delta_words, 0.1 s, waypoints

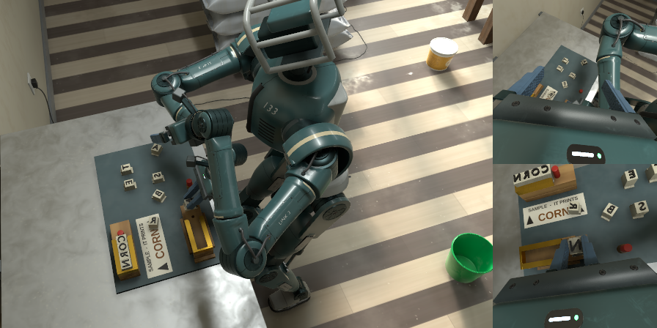R -160 1137 747, -61 77 -20, -32 0 95, 25. L -176 881 794, -54 66 52, 77 14 63, 110. Base. Camera 1231, 0 79 61, 100 0 0

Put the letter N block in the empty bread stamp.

R right 1 down 9 near 3 tipaway 0 close 25 L right 0 B500499500
